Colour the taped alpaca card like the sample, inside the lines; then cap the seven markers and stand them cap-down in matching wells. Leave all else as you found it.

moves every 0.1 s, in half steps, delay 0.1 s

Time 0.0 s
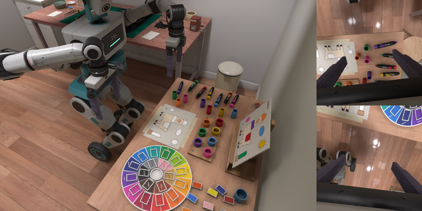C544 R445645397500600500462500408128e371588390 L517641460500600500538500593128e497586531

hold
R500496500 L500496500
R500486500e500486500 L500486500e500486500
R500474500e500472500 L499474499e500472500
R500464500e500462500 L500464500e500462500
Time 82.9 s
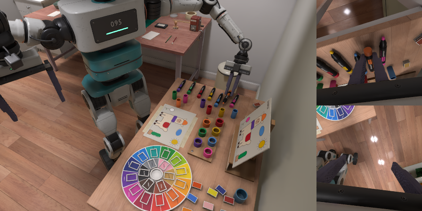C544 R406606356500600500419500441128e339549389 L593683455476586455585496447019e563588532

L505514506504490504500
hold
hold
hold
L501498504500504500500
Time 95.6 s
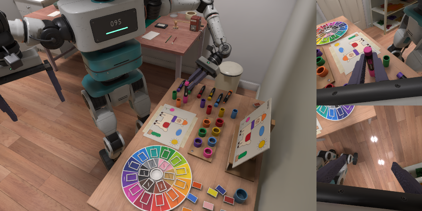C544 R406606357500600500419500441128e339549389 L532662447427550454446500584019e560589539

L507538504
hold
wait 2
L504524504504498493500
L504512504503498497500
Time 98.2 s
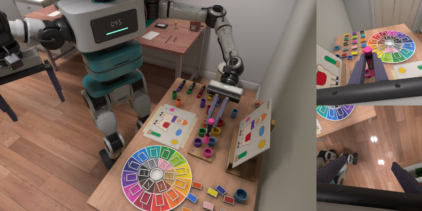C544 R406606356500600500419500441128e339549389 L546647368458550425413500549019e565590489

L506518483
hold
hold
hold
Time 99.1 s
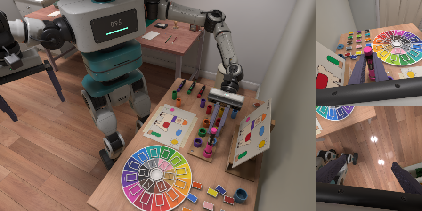C544 R406606356500600500419500441128e339549389 L548651362460550423411500546019e564593485

L501520499
L500524500
L500528500e496508493
L501524501e497506491
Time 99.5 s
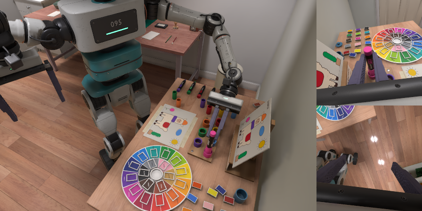C544 R406606356500600500419500441128e339549389 L548656362460550423411500546019e563596484

L501518501e497510497
L499510501e499508499
L500504500e499504501
hold
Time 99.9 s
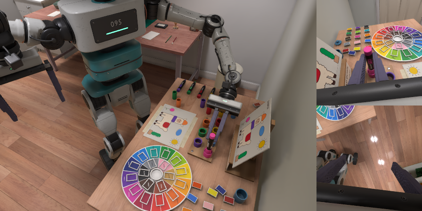C544 R406606356500600500419500441128e339549389 L548659363460550423411500546019e562598483

hold
L500504500501500499519
hold
hold
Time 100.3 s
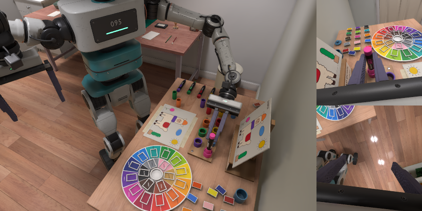C544 R406606356500600500419500441128e339549389 L548659362461550423411500546019e562598483

hold
hold
hold
L501498501
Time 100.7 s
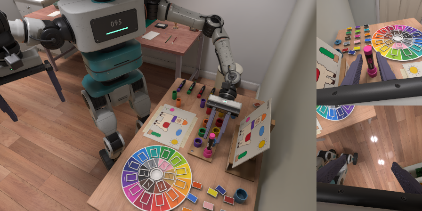C544 R406606356500600500419500441128e339549389 L548660363461551423411500546038e562598483

L509492519
L517486542
L525490570
L527498593
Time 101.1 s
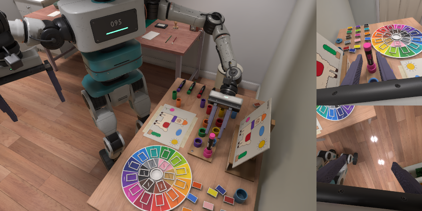C544 R406606356500600500419500441128e339549389 L550658369461551423411501546038e564596488

L519508605
L511514608504500499500
L502518610513500493500
L495520612523502489500
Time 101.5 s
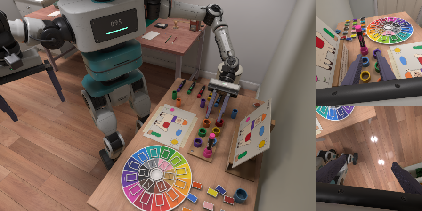C544 R406606356500600500419500441128e339549389 L554660392462553424411501545038e566594508

L487524611534502484500e498436557
L481526611542502480500
L477526610547502477500
L473526611553500475500e493474528
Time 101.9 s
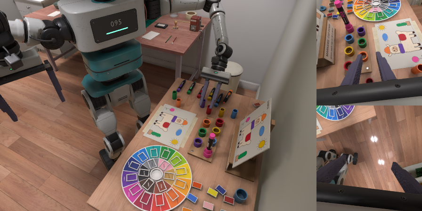C544 R406606356500600500419500441128e339549389 L551665417470575441411500546038e565582523

L473526608556500472500e497496517
L474526607558500471500e503498494
L470524605558500471500e508492465
L467520602556500469500e512490440
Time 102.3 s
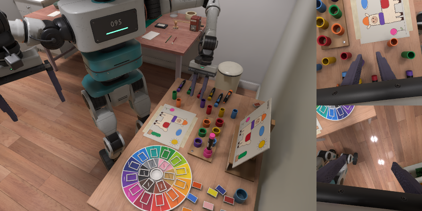C544 R406606356500600500419500441128e339549389 L544670441488597477411500546038e564579526

L463520601559498469500e515496414
L459520599558498471500e512496390
L456518593556500472500e505502374
L458514586552502473500e493512367
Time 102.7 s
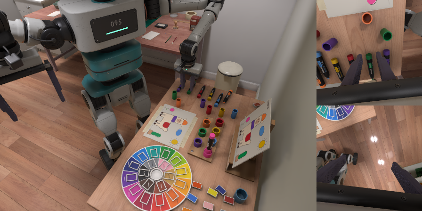C544 R406606356500600500419500441128e339549389 L535675463509598519411500545038e567578510

L465510568540500479500e486522392
L476506545527500485500
L488502522514500495500
L497500506504500499500
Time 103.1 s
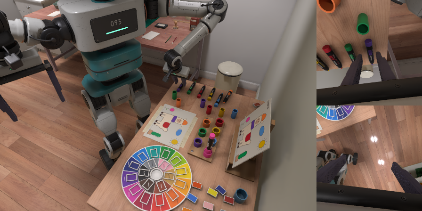C544 R406606356500600500419500441128e339549389 L528677476523587544411500546038e565582487

L500500500
hold
hold
hold
L500516500
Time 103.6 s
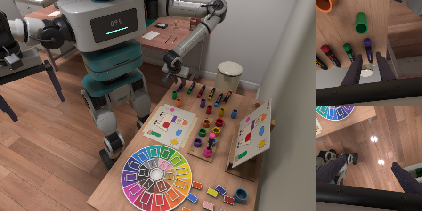C544 R406606356500600500419500441128e339549389 L528677476523587544411500546038e565582486

L500530500
L500534500
L500530500e497526497
L500524500e500528506
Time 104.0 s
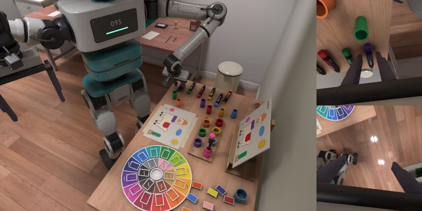C544 R406606356500600500419500441128e339549389 L528683476523587545411500546038e564585485

L500516500500500500462e500522506
Le500510503
hold
hold
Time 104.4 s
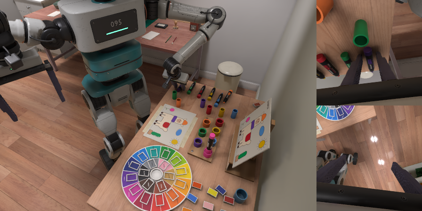C544 R406606356500600500419500441128e339549389 L528686476523586545411500546038e564590485

hold
hold
L501498499499500501500
L503484492493500504500
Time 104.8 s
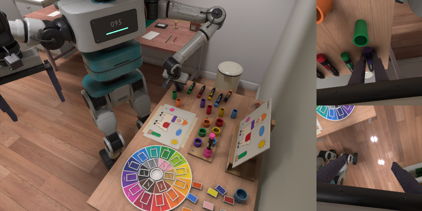C544 R406606356500600500419500441128e339549389 L528685476523587544411500546019e564590486

L508468482486500508500
L517454468471500516500
L525444457460500521500
L530440450451500524500
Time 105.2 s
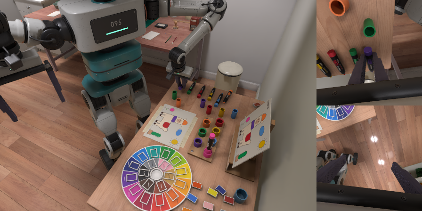C544 R406606356500600500419500441128e339549389 L531677471515595529411500546019e567584497

L533440447450500525500
L533444447448500527500
L534446446445500529500
L537448446444500531500
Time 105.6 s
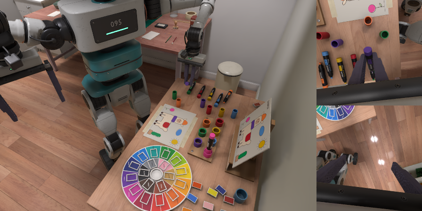C544 R406606356500600500419500441128e339549389 L537665459494599490411500546019e562581533

L540450446442500529500
L540454446440500529500
L540458449441500531500
L540470452444500528500
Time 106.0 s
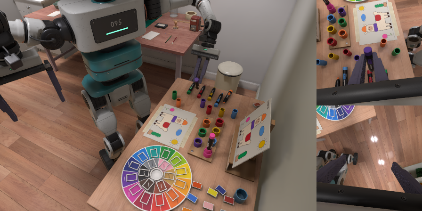C544 R406606356500600500419500441128e339549389 L546654447473581449411499546019e551585553

L535480456447500525500
L528494465460500519500
L519508477474500511500
L507510487486500505500
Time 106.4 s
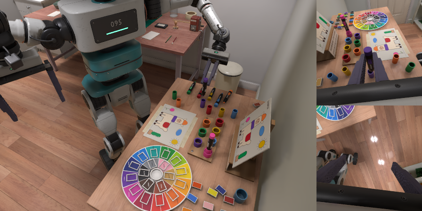C544 R406606356500600500419500441128e339549389 L554651439461554425411500546019e551586553

L502506496
hold
hold
hold
hold
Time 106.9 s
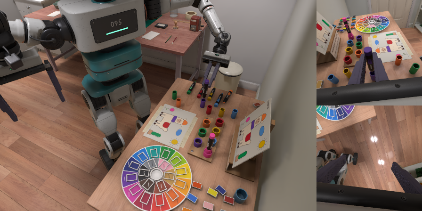C544 R406606356500600500419500441128e339549389 L554652438461550423411500546019e553585551

L499498501
hold
hold
L499508501
L500518500501500501500
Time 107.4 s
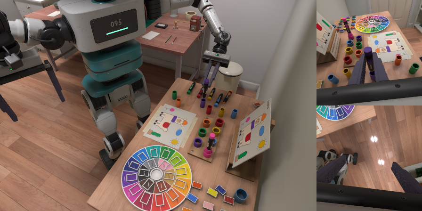C544 R406606356500600500419500441128e339549389 L554653438461550423411500546019e552585551

L500526500
L500530500
L500530500501500499500
L501528501
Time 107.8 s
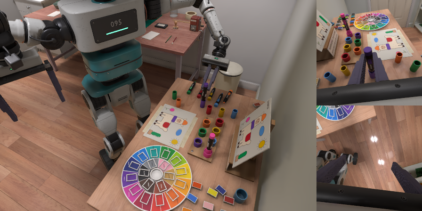C544 R406606356500600500419500441128e339549389 L554658438460550423411499546019e554585549

L501526501501498499500
L501532504504498499500
L501538504506500497500
L500538506509500497500
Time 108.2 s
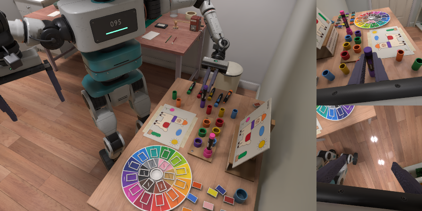C544 R406606356500600500419500441128e339549389 L554661438461550423411500545019e555585547

L501538507511500495500
L503544509
L503542509513500496500
hold
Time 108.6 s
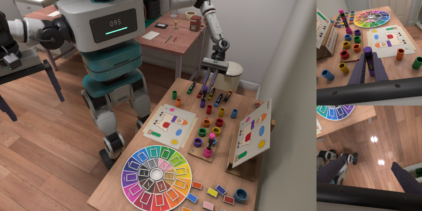C544 R405606357500600500419500441128e339549389 L554662438461551423411501546019e556585545

hold
hold
L501528507507500499500
L500514506503500500500
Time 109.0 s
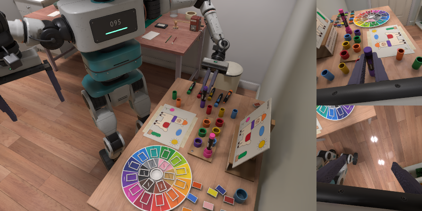C544 R405606357500600500419500441128e339549389 L554662438461551423411500546019e556585545

L500502503503500500500
L499490499501500501500
L495476486
L490468466500502500500
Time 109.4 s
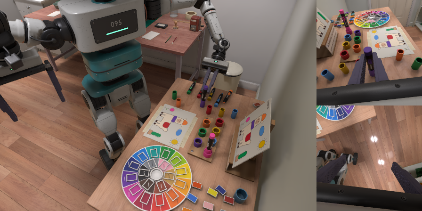C544 R406606356500600500419500441128e339549389 L554661437460550423411499546019e555585546

L484466439500506500500
Re501500499 L480464414499508499500e530498442
L478466403499508499500
L476472402500506500500
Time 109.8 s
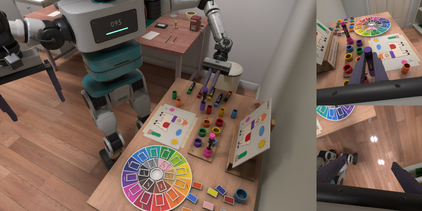C544 R406606356500600500419500441128e339549389 L550652420456551426414500551019e562584535

L476474399500506500500
L476478399500508500500
L476482399499508499500
L475486400499506499500
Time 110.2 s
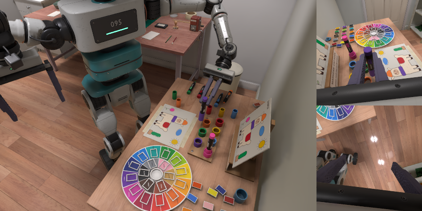C544 R406606356500600500419500441128e339549389 L545648400452551428417500555019e566584519

L476494402500506500500e502502400
L479504407500506500500e495504401
L484516433499504499500e492514428
L490524463497502500500e493516457
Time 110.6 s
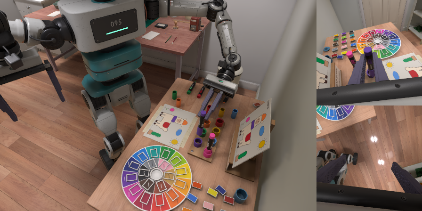C544 R406606356500600500419500441128e339549389 L540647379448551431420500560019e567584497

L498516486e496510481
L500506497500500500500e499504496
Le500502503
hold
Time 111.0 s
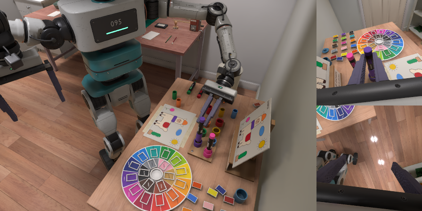C544 R406606356500600500419500441128e339549389 L539650376448550431420500560019e566586491

L501500501
L501502501
L500506500
L500512500
L501518499
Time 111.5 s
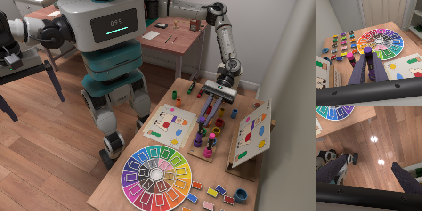C544 R406606356500600500419500441128e339549389 L539651376448550431420500560019e566587491

L501520499
L500524500
L499528501501500499500
L500524500
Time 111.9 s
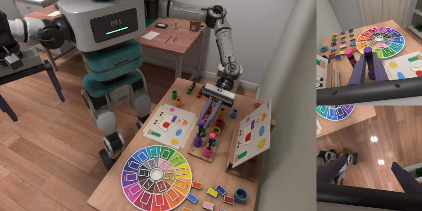C544 R406606356500600500419500441128e339549389 L539655376448550431420500560019e565590490

L500520500
hold
L500502500
hold
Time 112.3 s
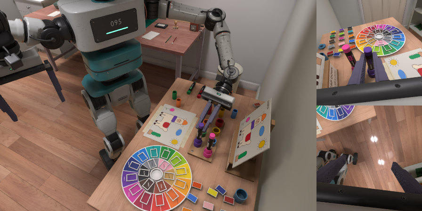C544 R406606356500600500419500441128e339549389 L539659376448551431420500560019e565592489

hold
L500502500500500500519
hold
hold
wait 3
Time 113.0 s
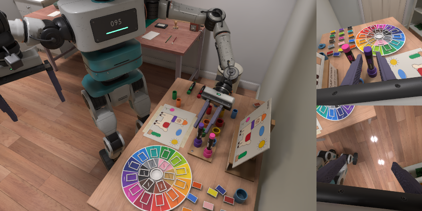C544 R406606356500600500419500441128e339549389 L539659376448551431420500560038e565592489

L505498509503500497500
L516498526512498492500
L527504549523498484500
L539512571535498476500
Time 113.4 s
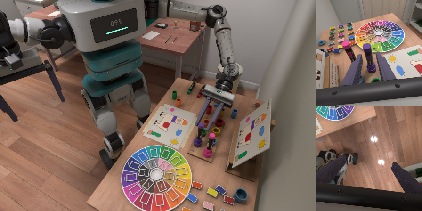C544 R406606356500600500419500441128e339549389 L542659380451557434420500560038e565589490

L547518585545496469500
L550522591549496465500e493420501
L550526591551496463500e490442495
L551530592552496465500e489458486
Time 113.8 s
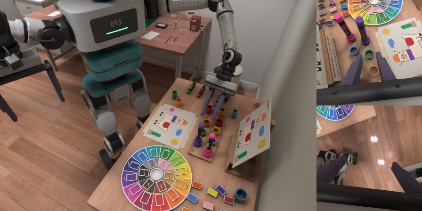C544 R406606356500600500419500441128e339549389 L551663398470585457418500557038e565571493

L551528592552496465500e489470477
L549528593555496465500e491488470
L549528593555494465491e493502466
L550528591555494465500e494520462
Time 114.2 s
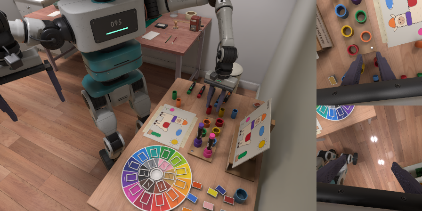C544 R406606356500600500419500441128e339549389 L562669419495600493416500554038e563565489

L548526589553496466500e494532456
L545524586552496468500e496548457
L539520573546496473500e495552463
L527516555533498480500e495542472
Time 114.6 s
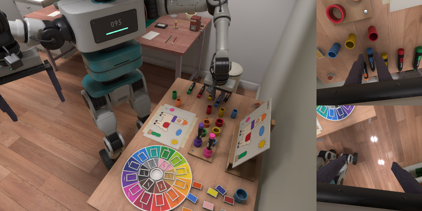C544 R406606356500600500419500441128e339549389 L573675438518593532414500551029e563571482

L516510532520498486500e496526484
Le497512491
L500502503
hold
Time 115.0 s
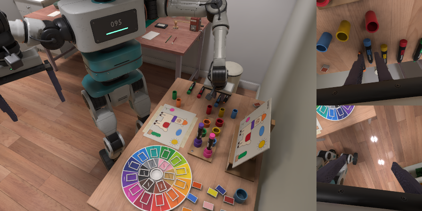C544 R406606356500600500419500441128e339549389 L576677444525587543413500550029e562578478

hold
L500514500e503520503
L500530500e504538504
L501536501
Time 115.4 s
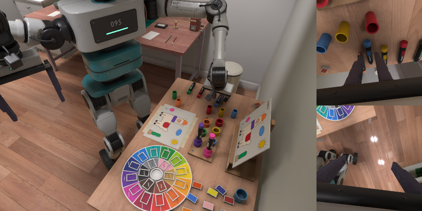C544 R406606356500600500419500441128e339549389 L576679444525587543413500550029e562579478

L500532500500502500500
L500522500
L500514500500500500471
L500508500
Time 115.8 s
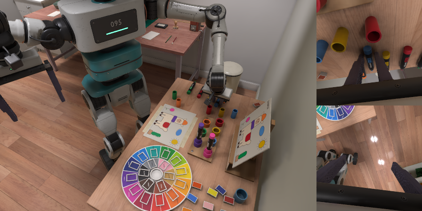C544 R406606356500600500419500441128e339549389 L576685444525586543414500550029e562585477

hold
hold
hold
hold
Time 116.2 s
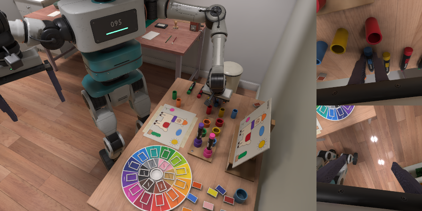C544 R406606356500600500419500441128e339549389 L576686444525586543413500550019e562585477

L501498499499500501500
L502484493493500504500
L505468487486498508500
L508454479473496518500
L512444469461492523500
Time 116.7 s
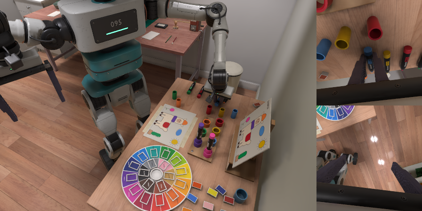C544 R406606356500600500419500441128e339549389 L576682443522590538413500550019e563583481

L515440464453492525500
L517442462448492527500
L518444461447492528500
L520444462445490527500
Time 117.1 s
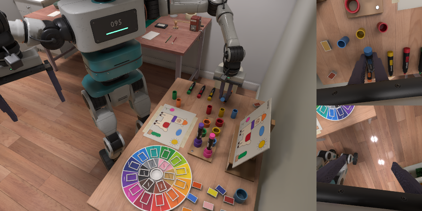C544 R406606356500600500419500441128e339549389 L580668434500600501410500544019e567578507

L521446464443490527500
L521450464440490526500
L521454464437490526500
L522458465436490525500
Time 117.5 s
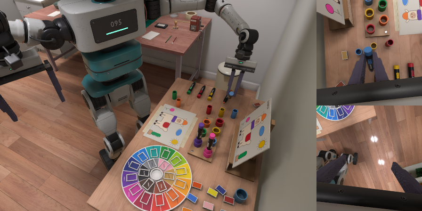C544 R406606356500600500419500441128e339549389 L584657427484591463407499538019e566581520

L522468465436490522500
L521478470441492519500
L516496479457494513500
L510512488474496508500
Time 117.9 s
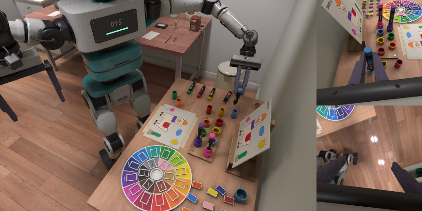C544 R406606356500600500419500441128e339549389 L589650420475560425405499532019e563588529

L502510493487498504500
hold
L497500500
hold
